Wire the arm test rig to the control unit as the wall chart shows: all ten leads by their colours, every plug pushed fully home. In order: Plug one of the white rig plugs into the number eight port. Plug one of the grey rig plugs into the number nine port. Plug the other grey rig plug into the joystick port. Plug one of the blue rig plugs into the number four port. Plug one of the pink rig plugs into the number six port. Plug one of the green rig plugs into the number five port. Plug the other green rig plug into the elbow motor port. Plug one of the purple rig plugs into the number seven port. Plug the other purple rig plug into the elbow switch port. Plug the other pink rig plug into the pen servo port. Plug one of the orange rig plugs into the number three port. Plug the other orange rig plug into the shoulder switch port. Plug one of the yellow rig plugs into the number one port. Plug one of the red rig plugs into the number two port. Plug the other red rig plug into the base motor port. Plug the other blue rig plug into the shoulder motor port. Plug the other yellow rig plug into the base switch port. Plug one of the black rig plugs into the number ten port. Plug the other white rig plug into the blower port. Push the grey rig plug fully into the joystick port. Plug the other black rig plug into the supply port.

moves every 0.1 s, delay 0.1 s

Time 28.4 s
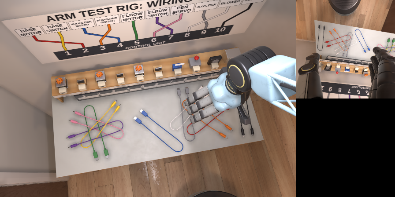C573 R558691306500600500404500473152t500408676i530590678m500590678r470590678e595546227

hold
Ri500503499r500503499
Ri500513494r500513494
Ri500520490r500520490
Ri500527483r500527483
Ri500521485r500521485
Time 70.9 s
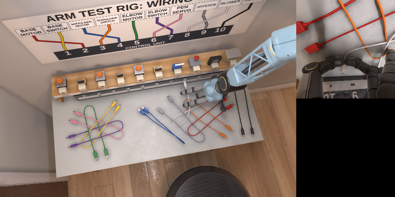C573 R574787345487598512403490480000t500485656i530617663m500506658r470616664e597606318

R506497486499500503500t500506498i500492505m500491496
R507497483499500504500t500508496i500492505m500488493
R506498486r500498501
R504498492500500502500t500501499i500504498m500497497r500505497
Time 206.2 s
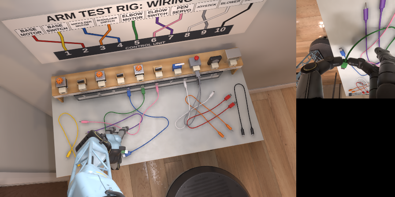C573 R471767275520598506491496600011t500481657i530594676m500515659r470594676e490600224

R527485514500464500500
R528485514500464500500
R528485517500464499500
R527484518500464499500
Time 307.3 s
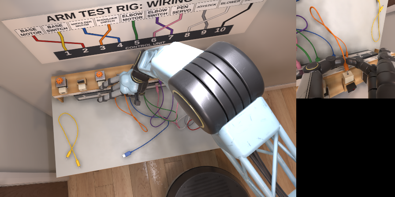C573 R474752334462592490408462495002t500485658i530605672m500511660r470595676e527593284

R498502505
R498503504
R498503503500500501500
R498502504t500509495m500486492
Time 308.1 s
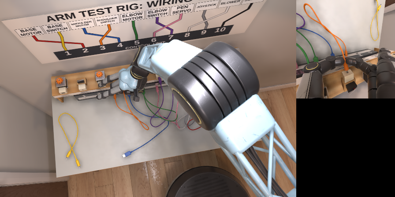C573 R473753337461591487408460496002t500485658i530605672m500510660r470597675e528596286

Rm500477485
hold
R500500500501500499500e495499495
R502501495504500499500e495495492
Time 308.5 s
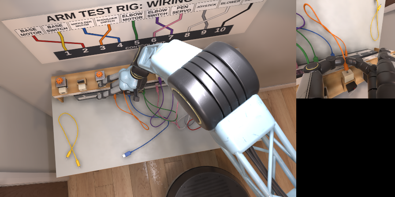C573 R473753337461591487408460496002t500485659i530605672m500510661r470597675e528596286

R503502490505499499500e498491492
R503502486506498499500t500514491m500479486r500497501e500491494
R502501489505499499500t500511494m500483490r500497502e501492495
R502501495t500508495i500501499m500488493r500497502e500496497
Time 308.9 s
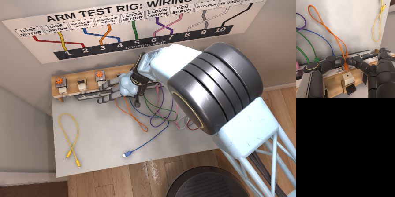C573 R474754333462592494408461491002t500485659i530605672m500510661r470594676e527593284

R501500499500500499500i500502499r500499501e499499499
Re499500500
Rr500501499
hold
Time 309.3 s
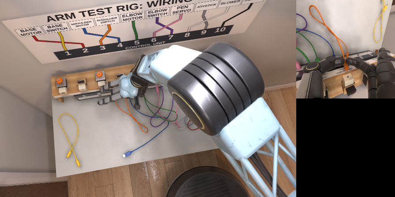C573 R474754332463593495408462491002t500485659i530605672m500510661r470593677e527592283

hold
R500499501499500500500
R500497502498500500500
R500497504496501500500
R500497504496501501500
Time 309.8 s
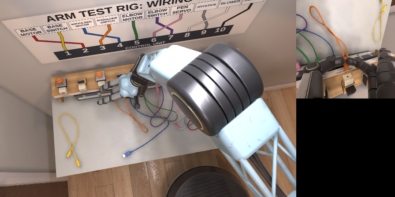C573 R474754333463593493408462492002t500485659i530605672m500510661r470594676e527592283

R500497504496501501500
R500496504496501500500
R500498504497500500500
R498501504
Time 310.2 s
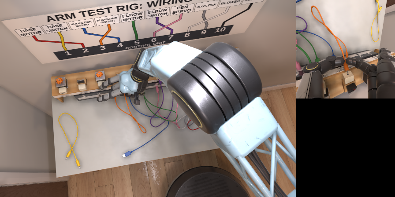C573 R474752334462592488408461496002t500485659i530605672m500510661r470594676e527593284

R498503504
R498502503
R499501503
R499500505t500510495i500502498m500486492r500501500
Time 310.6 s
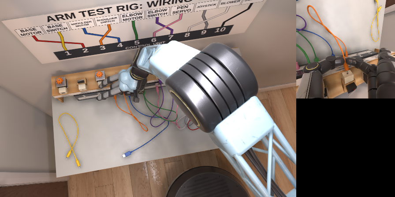C573 R473753336462591487408461496002t500485659i530605672m500510661r470594676e527595285

Rt500511494m500484490
R500500502t500513492m500482488
Rt500514491m500480486r500498501
Rt500515491m500478485
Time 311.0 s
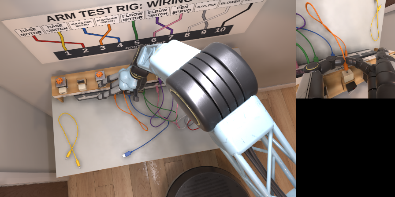C573 R473753337462591487408461496002t500485659i530602674m500510661r470597676e527596285

Rt500516490m500477484
R499499502
R498498502
R496497502
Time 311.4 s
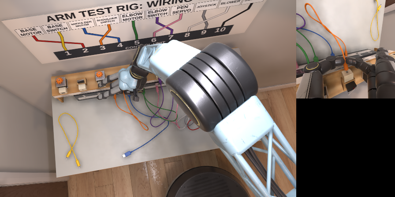C573 R473753337462591487408461496002t500485659i530601674m500510661r470596676e527596285

R495496503
R496496503500500500500
R498498504
R499499506
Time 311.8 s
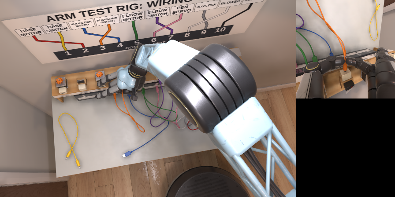C573 R472752337462591487408461497001t500485659i530601674m500510661r470595676e526596285

R499499508
R499499509
R499499511e497504499
R498499513
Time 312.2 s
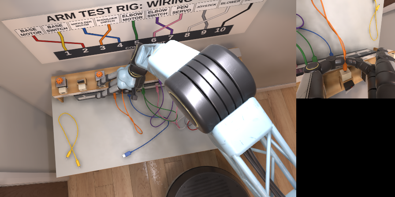C573 R472752338462591486408461497001t500485659i530601674m500510661r470595676e526596285

R497499513
R497499514
hold
R500501502500500500500
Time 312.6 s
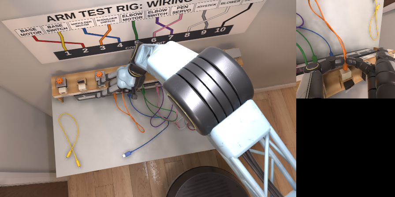C573 R471752338462591486408461497001t500485659i530601674m500510661r470595676e525597285

R500500500
hold
hold
R499501500
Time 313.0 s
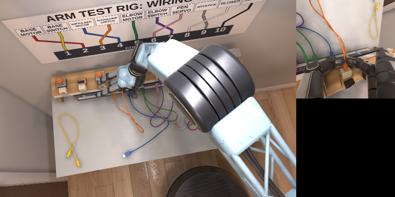C573 R472752339461591486408461497001t500485659i530601674m500510661r470595676e526596285

hold
R499500499
hold
hold
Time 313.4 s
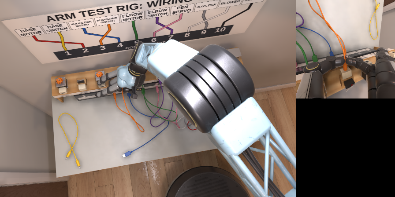C573 R472752339462591486408461497001t500485659i530601674m500510661r470595676e526597285

hold
hold
hold
hold
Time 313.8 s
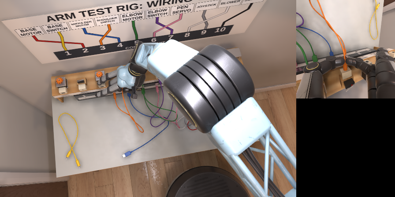C573 R472752339462591486408461497001t500485659i530601674m500510661r470595676e526597285

hold
R499500500i500503498m500477484
R499501501t500512492i500508495m500481487r500504498
R499501500t500503496i500516489m500495494r500517491
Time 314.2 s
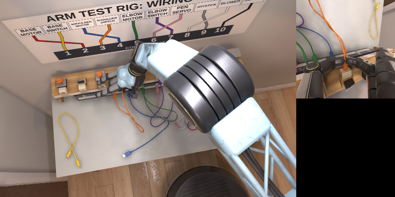C573 R472752339462591486408461497001t500485659i530601675m500510661r470595676e526597285

R500499499t500502498i500516489m500499498r500517491
R503491495501500500500t500498500i500518486m500505500r500519488
R505481490501502500500t500494500m500509500r500513490
R494478479501510499500t500490500m500512500r500509492
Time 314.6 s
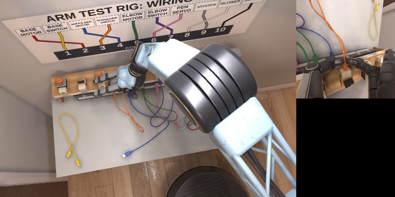C573 R472750338461591487408461497005t500484658i530620661m500512660r470616664e526595284

R481484468502517498500t500489500m500512500r500505496e486474466
R473491463502523497500r500508492e478478457
R473494463502527496500m500504500r500508493e478481457
R477496468502527496500r500505496e479486459
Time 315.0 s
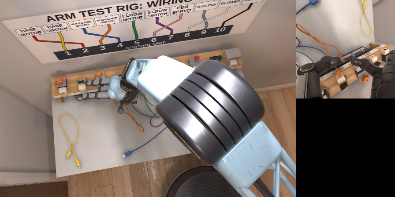C573 R464744325462593500410463523028t500474658i530624657m500525660r470621661e522584272

R483499475502524496500r500504496e477494461
R486503481502521496500r500501499e477500464
R486503483502521496500e476503463
R486503483501520497500e473507458
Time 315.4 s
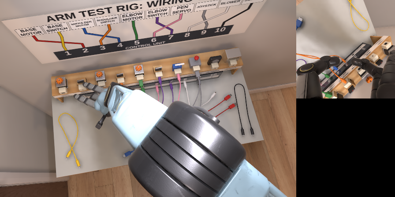C573 R457744315470594514422467553030t500472658i530624657m500526660r470625657e513581256

R487502484501519497500e470511453
R487503484501518496500e469515449
R488503485501518496500e470519447
R488503485500519497500e473522447
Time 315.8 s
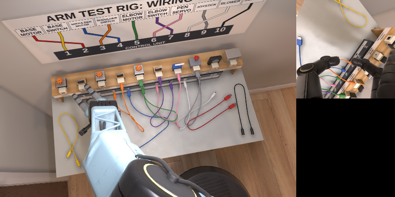C573 R451745308479595522439470574031t500472658i530624657m500526660r470625657e501585237

R488503486500519497500e474527446
R488503486500519496500e475532445
R487503485500520496500e478534447
R487503483500521497500e481536450
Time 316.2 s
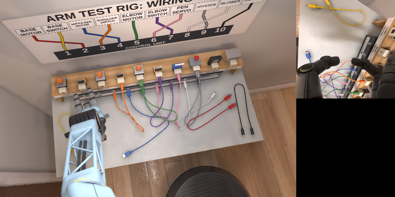C573 R446746302491596525462474589031t500472658i530624657m500526660r470625657e490595215

R485503482499523497500
R483504481499525496500
R482505480498527496500
R482505478497529497500
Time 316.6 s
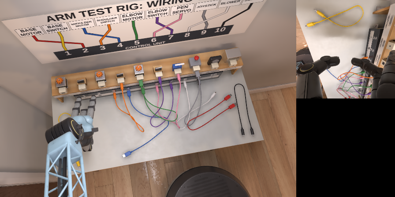C573 R439748293504597523495477597031t500472658i530624657m500526660r470625657e483612196

R481505477497531497500
R480505476496533497500e493533499
R478506474495535498500e494529506
R477506473494536499500e495524513
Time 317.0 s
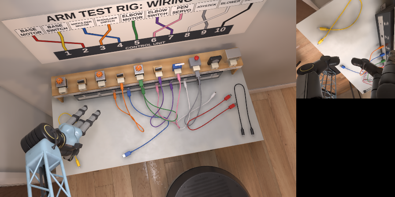C573 R431750282518598512541481589031t500472658i530624657m500526660r470625657e480627191

R477506473493537500500
R479511476494535501500
R483517480494530501500
R489526486496519501500
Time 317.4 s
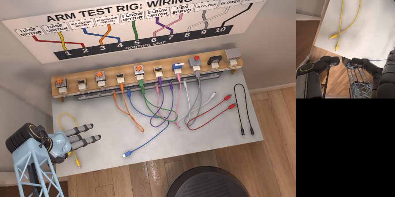C573 R421754270520598494581487557031t500472658i530624657m500526660r470625657e478636197

R495533494498509501500e498523509
R498536498e499525507
R500535501e499523509
R501532502499500502500
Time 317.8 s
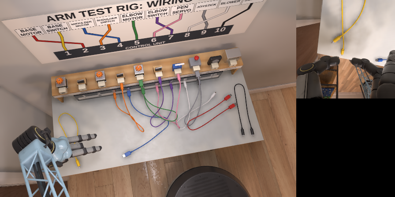C573 R419768267519598489588488546031t500472658i530624657m500526660r470625657e477646201

R501528501
R501517500
R500506500
hold
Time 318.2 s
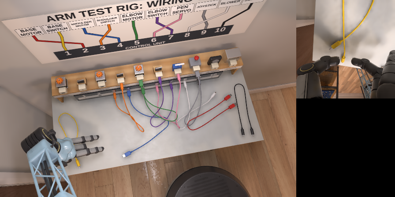C573 R419778268518598488588489546031t500472658i530624657m500526660r470625657e477653205

hold
R501504496505502503500t500501500m500499500
R502508492510503505500t500505500m500496500e501497462
R503510489512503505500t500505500m500495500
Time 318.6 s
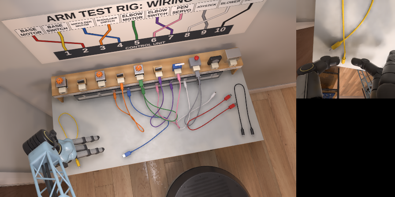C573 R419779267515599493589490544030t500472658i530624657m500525660r470625657e477652202

R502511492511503504500m500495500
R501511497506502503500t500503500m500496500
R501510499t500503500
R500506500t500502498i500499501m500495498r500498502
